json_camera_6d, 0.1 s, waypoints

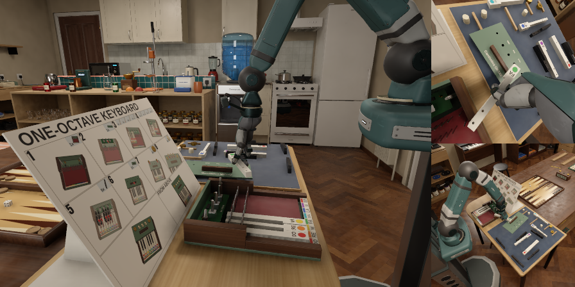R 93 57 749, 11 93 -35, -14 36 92, 0, tips 50 63 106, 20 49 122, 6 40 64. Base. Camera 341, -1 -96 -28
{"arm": {"position": [0.093, 0.057, 0.749], "rotation": [-0.984, 0.055, -0.169, -0.138, 0.360, 0.923], "gripper": 0.000, "thumb": [0.050, 0.063, 0.106], "index": [0.020, 0.049, 0.122], "middle": [0.006, 0.040, 0.064]}, "base": [0.000, 0.000, 0.000]}

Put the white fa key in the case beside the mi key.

{"arm": {"position": [0.114, 0.064, 0.717], "rotation": [-0.760, 0.185, -0.622, -0.515, 0.412, 0.752], "gripper": 0.000, "thumb": [0.047, 0.063, 0.107], "index": [0.021, 0.050, 0.123], "middle": [0.006, 0.040, 0.064]}, "base": [0.000, 0.000, -0.001]}
